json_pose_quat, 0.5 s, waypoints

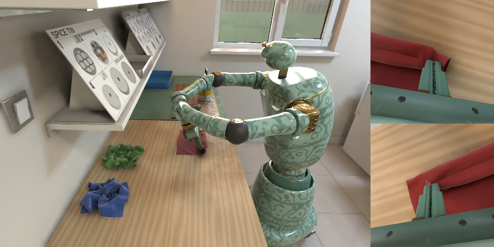R 548 -24 30, -53 1 -85, 14 99 -8, 2. L 542 145 35, -43 -2 -90, -2 100 -2, 2. Base. Camera 615 1111 676, 0 -88 -47, -100 -1 2
{"right": {"position": [0.548, -0.024, 0.030], "rotation": [0.274, -0.080, -0.958, 0.020], "gripper": 0.002}, "left": {"position": [0.542, 0.145, 0.035], "rotation": [0.218, 0.007, -0.976, 0.009], "gripper": 0.002}, "base": [0.000, 0.000, 0.000]}

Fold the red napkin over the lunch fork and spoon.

{"right": {"position": [0.547, -0.023, 0.031], "gripper": 0.012}, "left": {"position": [0.542, 0.145, 0.036], "gripper": 0.008}}
